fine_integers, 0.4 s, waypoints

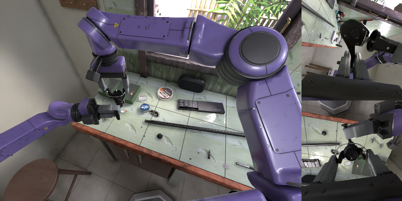R 489 63 302, -1 -1 -100, 16 99 -1, 71. L 437 72 239, -9 -100 -1, 13 -2 99, 14. Base. Head -9 50. Camera 126 -11 657, 63 -10 -77, -15 -99 0
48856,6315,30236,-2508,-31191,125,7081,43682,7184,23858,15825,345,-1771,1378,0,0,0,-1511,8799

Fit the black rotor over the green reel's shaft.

48828,6227,30222,-4142,-31072,76,6084,43603,7156,23894,15817,295,-1752,0,-2,1,1,-1509,8798
